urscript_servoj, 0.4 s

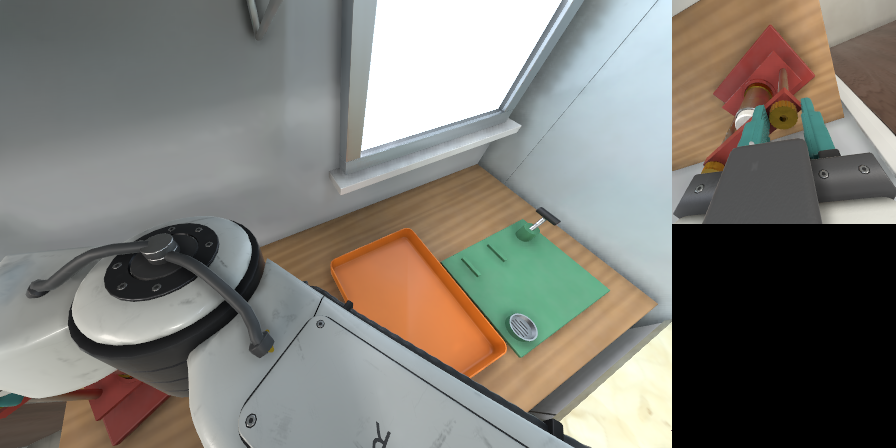R joints -43 81 -80 70 78 -96 -76, 545 621 226, 0 0 -100, -14 99 0, 38. Torso joints 520. Base. Head -6 54. Camera 515 188 581, 58 -6 -81, -10 -99 0
servoj([-0.7546, 1.4214, -1.3982, 1.2242, 1.3675, -1.6811, -1.3270])
rq_move(151)
set_torso([0.520])
set_base([0.000, 0.000, 0.0000])
set_head([-0.1009, 0.9489])

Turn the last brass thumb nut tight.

servoj([-0.7463, 1.4483, -1.4418, 1.2291, 1.4089, -1.6499, -2.2288])
set_base([0.000, 0.000, 0.0001])
